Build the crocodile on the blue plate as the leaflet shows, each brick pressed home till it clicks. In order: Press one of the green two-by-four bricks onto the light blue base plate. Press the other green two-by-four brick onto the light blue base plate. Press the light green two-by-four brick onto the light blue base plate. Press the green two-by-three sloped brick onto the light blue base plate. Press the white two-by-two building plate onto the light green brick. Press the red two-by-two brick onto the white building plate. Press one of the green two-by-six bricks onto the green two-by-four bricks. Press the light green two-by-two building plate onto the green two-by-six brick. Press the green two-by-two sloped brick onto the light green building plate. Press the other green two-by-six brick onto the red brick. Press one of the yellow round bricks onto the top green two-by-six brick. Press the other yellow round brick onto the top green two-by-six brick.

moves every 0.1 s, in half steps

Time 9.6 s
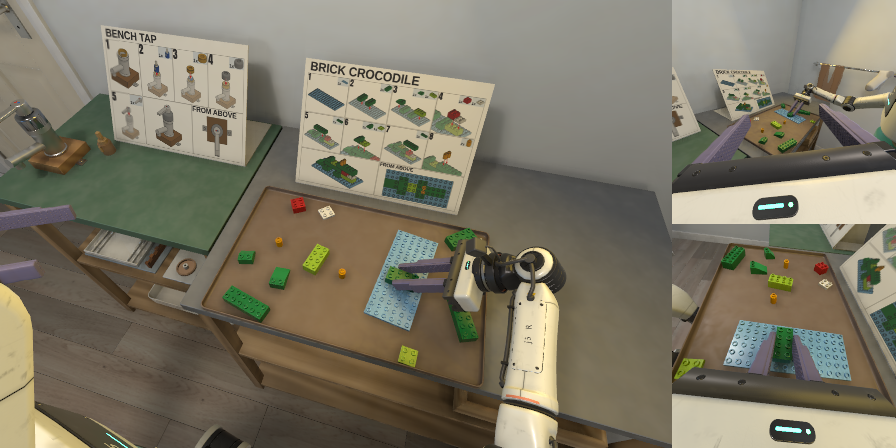C554 R529666341430564531540500591031e550631250 L395606325596507526527472408128e330647248

R500520500
hold
R500520500
hold
R500518500
R500510500497500499500
R500504500500500500511
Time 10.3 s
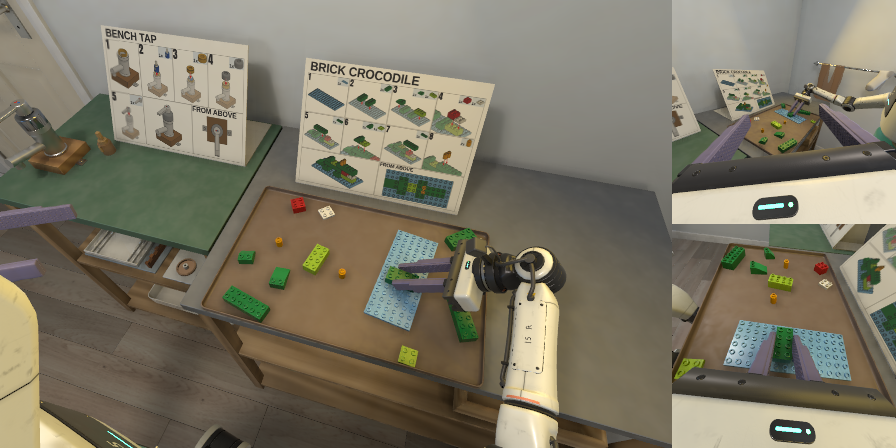C554 R529666341429564531540500591031e550632250 L395606325596507526527472408128e329647248

R500502500
hold
hold
hold
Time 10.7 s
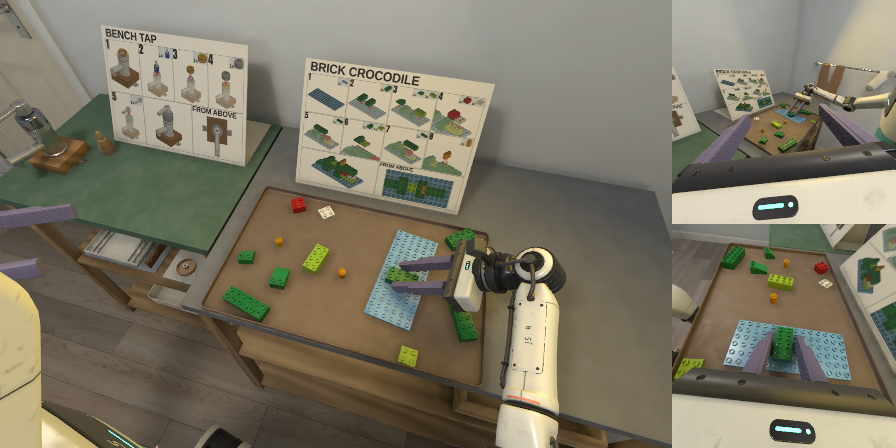C554 R529666341430564531540500591042e550632250 L395606326596507526527471408128e329647248

hold
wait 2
R500476500e499498503
R506452504500504500500
R527442523500520500500
